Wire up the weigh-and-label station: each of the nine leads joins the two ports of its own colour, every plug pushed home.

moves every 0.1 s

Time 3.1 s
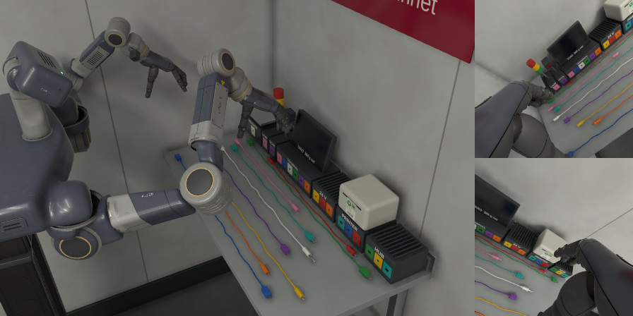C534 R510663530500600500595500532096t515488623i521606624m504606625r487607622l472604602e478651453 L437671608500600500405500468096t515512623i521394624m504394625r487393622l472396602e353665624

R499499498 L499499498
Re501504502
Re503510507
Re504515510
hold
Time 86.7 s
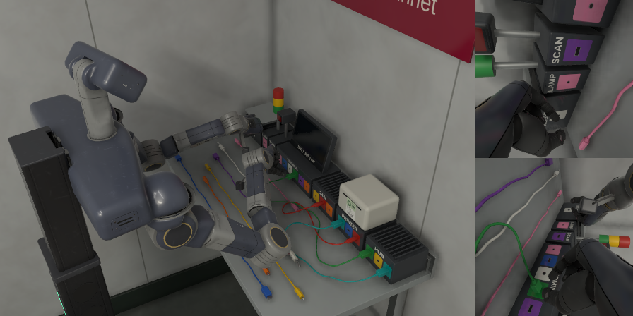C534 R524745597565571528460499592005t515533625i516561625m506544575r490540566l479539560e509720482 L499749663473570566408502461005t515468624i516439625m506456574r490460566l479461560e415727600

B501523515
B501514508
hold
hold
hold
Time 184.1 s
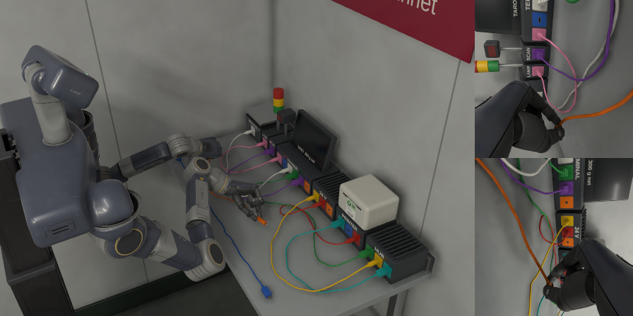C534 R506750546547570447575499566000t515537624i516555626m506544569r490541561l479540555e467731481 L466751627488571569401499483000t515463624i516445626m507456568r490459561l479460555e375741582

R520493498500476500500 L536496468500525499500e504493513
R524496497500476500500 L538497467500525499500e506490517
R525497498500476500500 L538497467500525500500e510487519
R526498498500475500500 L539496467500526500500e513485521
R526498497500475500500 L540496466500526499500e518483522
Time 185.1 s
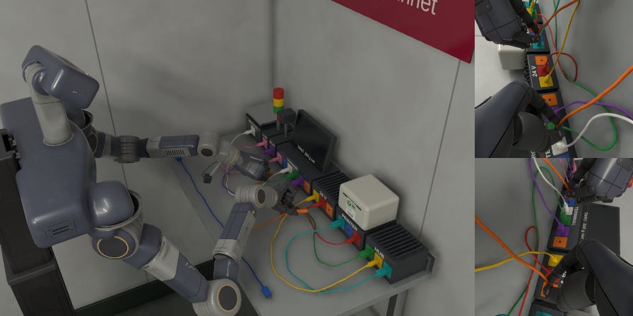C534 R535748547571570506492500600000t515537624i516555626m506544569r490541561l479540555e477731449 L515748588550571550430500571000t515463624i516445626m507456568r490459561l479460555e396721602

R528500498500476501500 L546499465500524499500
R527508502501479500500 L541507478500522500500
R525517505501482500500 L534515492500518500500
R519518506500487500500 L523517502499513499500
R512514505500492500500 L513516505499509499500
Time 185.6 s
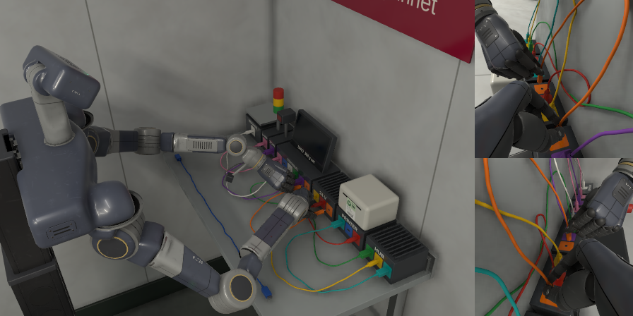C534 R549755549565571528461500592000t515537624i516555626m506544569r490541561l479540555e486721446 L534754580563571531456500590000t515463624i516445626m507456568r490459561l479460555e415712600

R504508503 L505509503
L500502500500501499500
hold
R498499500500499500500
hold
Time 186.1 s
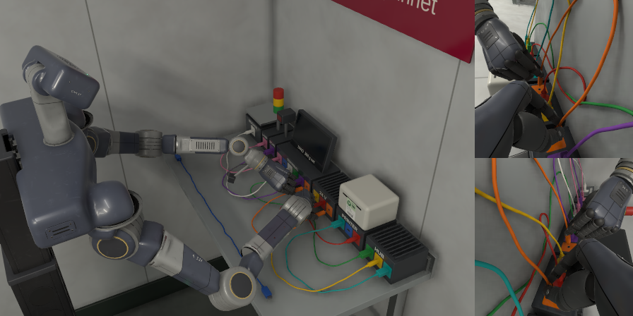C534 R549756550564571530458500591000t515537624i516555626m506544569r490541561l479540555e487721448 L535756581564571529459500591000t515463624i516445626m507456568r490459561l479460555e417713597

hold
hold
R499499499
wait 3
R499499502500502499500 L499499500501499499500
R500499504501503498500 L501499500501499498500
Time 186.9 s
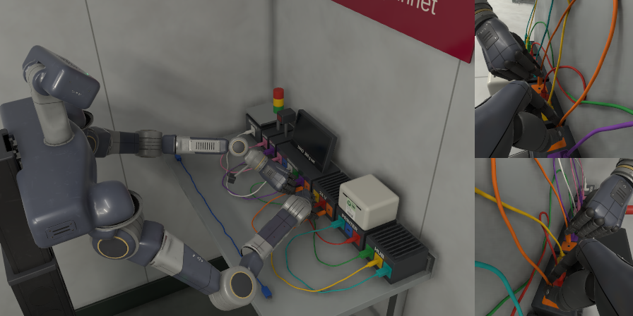C534 R550756550565570529460500592000t515537624i516555626m506544569r490541561l479540555e487721448 L535756581565570530458500591000t515463624i516445626m507456568r490459561l479460555e417714598

R505499505501502499500 L506499502
R510499505 L510499504
R512499504 L510499506
R511499502 L509499506
R513499501 L509498508
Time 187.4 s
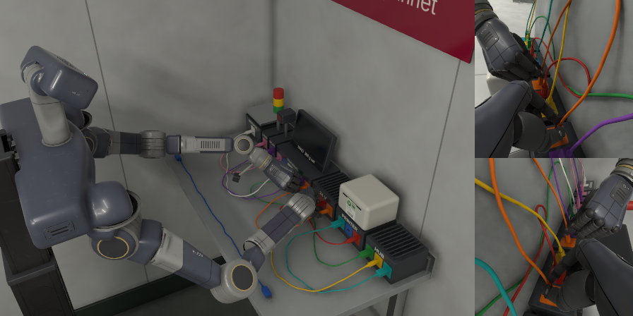C534 R553756552565570528461499592000t517536624i517554625m506544569r490541561l479540555e488719452 L539755583565570530458500591000t516463625i516446626m507456568r490459561l479460555e421713595

R515500502500501499500 L511500509
R517500503 L512501510
R519500502 L513500513
R520501501 L514500513
R518501501 L512501512
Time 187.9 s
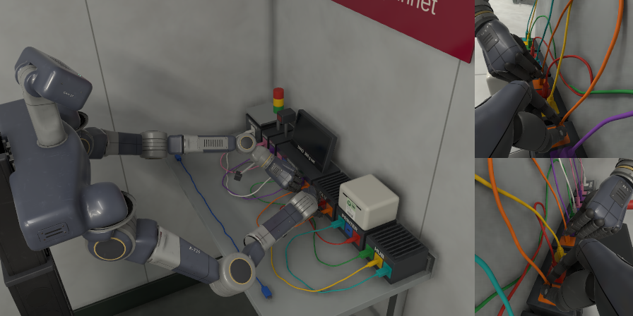C534 R554756553564571528460500592000t519536624i517554625m506544569r490541561l479540555e489717456 L541755583565571528459501591000t519464625i517446626m507456568r490459561l479460555e425712592

R508501499 L504501506
R498501497e498503487 L496501500
R497501498 L496500499501498499500
R498500498 L497499499
hold
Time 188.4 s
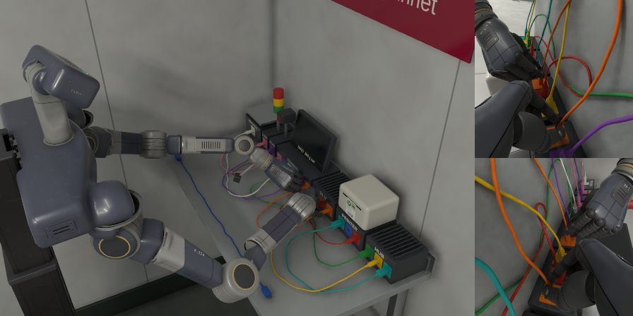C534 R554756552566570528461500592000t516536624i516554626m506544569r490541561l479540555e489718452 L540756583565570531457500590000t516463625i516446626m507456568r490459561l479460555e421713595

L499499500
hold
Re506492498
Re510485495
Re511482495
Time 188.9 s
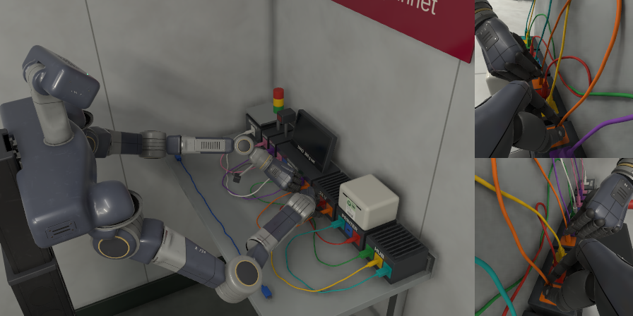C534 R554756552566570528461500592000t516536624i516554626m506544569r490541561l479540555e490715450 L540756583565569531457500590000t516463624i516445626m507456568r490459561l479460555e421713595

Re511481497
R499499500e510481498
Re509482499
hold
hold
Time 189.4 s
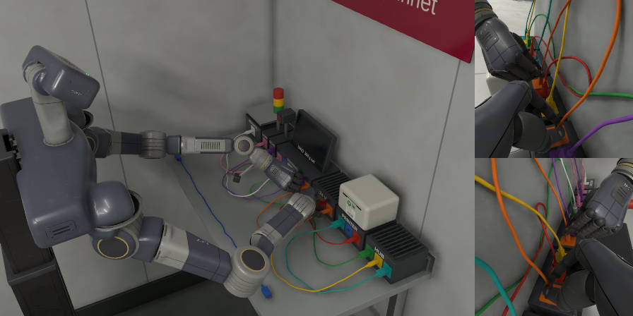C534 R554756552566570528461500592000t516536624i516554626m506544569r490541561l479540555e495706448 L540756583565569531457500590000t516463624i516445626m507456568r490459561l479460555e420713595

R499499499
hold
hold
R494494498t500504499i501495499 L492492497e496496507
R488488495t500501500i500498500e504489490 L484485494t500496499i501504499m500500501r500500501l500500501e488494514
R480481491500501500500t500499500i500501500 L472481497500496500500t500503500i500496500m500500504r500500502l500500502
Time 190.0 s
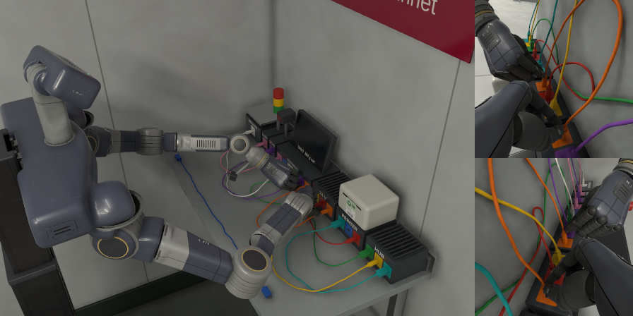C534 R551753551566570528462500592000t516538624i517552625m506544569r490541561l479540555e496704445 L535752581565569531457500590000t515460624i517448625m507456569r490459561l479460556e417712598

R476479486500503500500t500493500i499509500m500500501r500500501l500500501 L463481502500492500500t500507500i499491500m500500506r500501503l500500503
R477487483500508500500t500495500m500500503r500500502l500499502e499494480 L462488510500488500500t500507501i499491500r500501503l500500502
R480496482500513501500m500499503r500500503l501498503e491514483 L465497517499486500500i499494500r500500502l500500502
R483500481500515501500m500499503l501499503 L467501520499485500500r500500502
R483501476500519500500m500500502r500500502 L462501524499482500500l500501501
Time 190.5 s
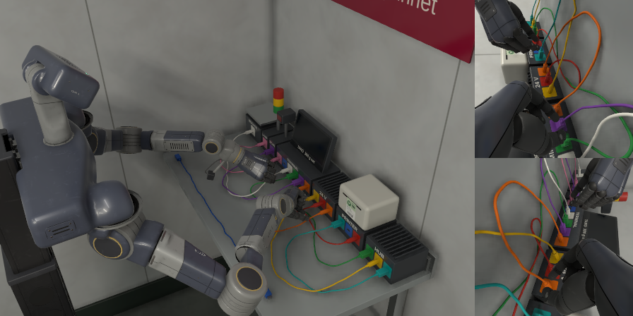C534 R540749541570570514481500598004t515533624i516561625m506543572r490541564l479539558e493706434 L515748590556569546436501577005t515468625i516439625m507456574r490460565l478460559e399714606

R480500470500523499500m500500502r500500502 L454501529500478500500
R478499467500526499500l500500501 L449500533500476500500
R478499467500526500500 L448500534500476500500
R478500468500526500500 L448501535500476501500
R479501467500526500500 L449502534500475501500
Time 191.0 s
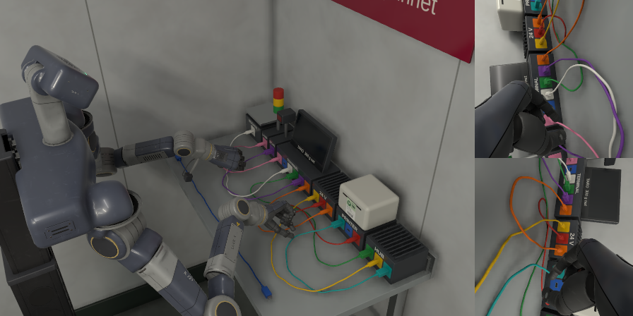C534 R528748522569570481528498596005t516533624i516561625m506543574r490541565l479539559e477727431 L487748609531570565409502542005t515468625i516439625m507456574r491460566l478461559e376730597

R478502467500526500500r500499501 L449502534500475501500
R478502467499526500500e483517508 L449501534500476501500
R478502467499526500500e487513509 L449501535500476500500
R478502467499526500500 L449502535499476500500
R478502467499525500500 L449502535499476501500
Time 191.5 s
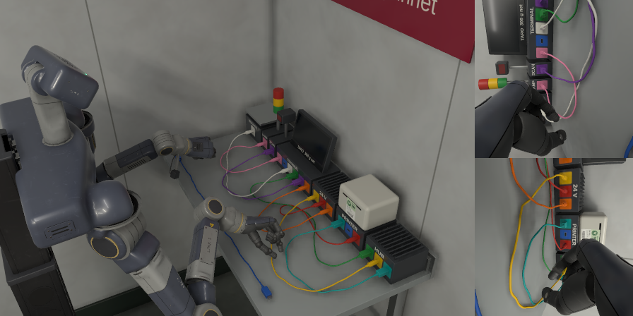C534 R516749503552571452570497572005t516533624i516561625m506543574r490540566l479539559e467736435 L459749629500571571400503497005t515468625i516439625m507456574r491460566l478461559e363740581

R478502468499524501500 L449502535500476501500e491507483
R481502470499522501500 L452501533500477501500e494504487
R484502474499519500500 L457501529500479501500e497503491
R488502481499515500500e487509508 L467501522500484501500
R491501487499510501500e486509509 L478501515500490500500
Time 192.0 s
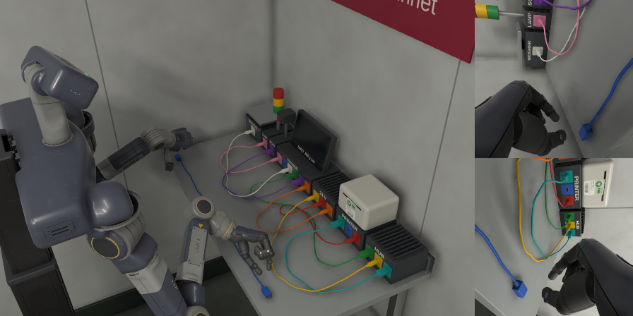C534 R507750489532571437590497543005t516533624i516561625m506543574r490540566l479539559e459742438 L436750645474571566408502462005t515468625i516439625m507456574r491460566l478461559e359743574

R495500492499505501500e492505505 L488500508500495500500
R498500496499502500500e498501502 L496499502500498500500
hold
hold
hold
L499499499
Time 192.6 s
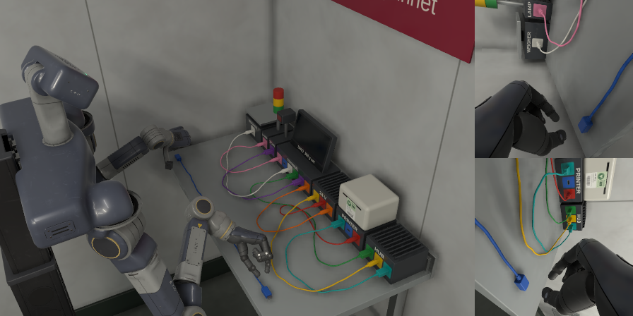C534 R506750488530570436592498540005t516533624i516561625m506543574r490540566l479539559e457743439 L434750646472571565409502459005t515468625i516439625m507456574r491460566l478461559e359743573

R499503500 L499502499
R499511500500499500500e484506501 L500510498
R499519500e473510500 L500519498
R498526501500499500500 L500526497
R498527501 L500527498
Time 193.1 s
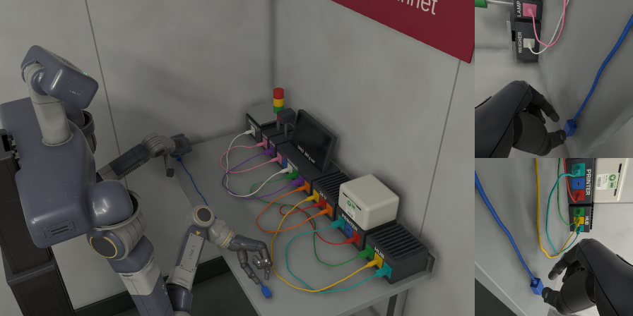C534 R506759488531570436591498541005t516533624i516561625m506543574r490540566l479539559e448746439 L434759645472571565409502459005t515468625i516439625m507456574r491460566l478461559e360745567

R500522499501499500500 L499522500
R501514497 L499514501
hold
R499501499
L499500499
Rt500499500
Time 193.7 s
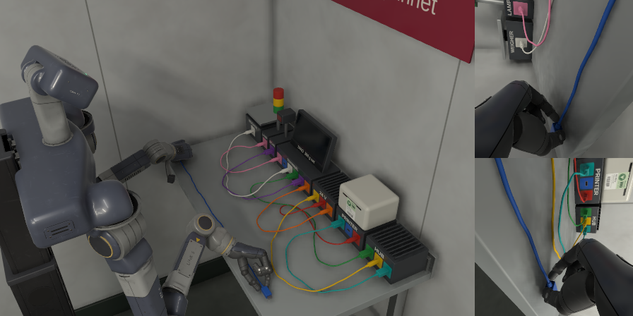C534 R506764488531571437591498542004t515533624i516561625m506543574r490540566l479539559e444747437 L434764646472571565409502459005t514468625i516439625m507456574r491460566l478461559e360746563

Lt501500499
Rt500504500i500496500 Lt501494499i500504500
Lt501494500
Ri500495500 Lt501496500i501505500
Rt500504500i500495500 Lt501496500i501506500
Rt500504500i500495500 Lt501495500
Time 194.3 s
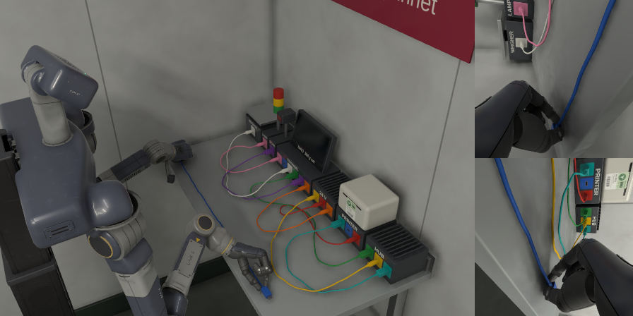C534 R506764488531571437591498542000t515536624i516557626m506543574r490540566l479539559e444747437 L434764646472571565409502459000t515463624i516442626m507456574r491460566l478461559e360746563

Rt500504500i501494499 Lt500496500i501507500
Rt501502499i501496498 Lt500498499i501505498
Rt501504498i501495498m500500498r500501498l500500498 Lt500494498i501509498m500500497r500499498l501500498
Rt500506498i501493498m500500497r500500497 Lr500500497
Rt500506499m500500497l501500497 Lm500500497l501500497
